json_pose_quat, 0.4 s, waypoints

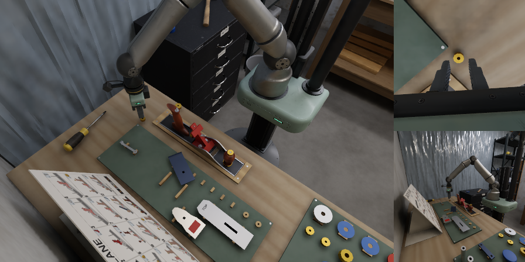R 481 -306 874, 0 0 -100, -58 -82 0, 30. Base. Camera 846 237 1639, -46 -34 -82, -62 78 3
{"arm": {"position": [0.481, -0.306, 0.874], "rotation": [0.002, -0.953, 0.304, 0.000], "gripper": 0.030}, "base": [0.000, 0.000, 0.000]}

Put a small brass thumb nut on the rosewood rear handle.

{"arm": {"position": [0.481, -0.303, 0.835], "rotation": [0.001, -0.954, 0.300, -0.002]}}
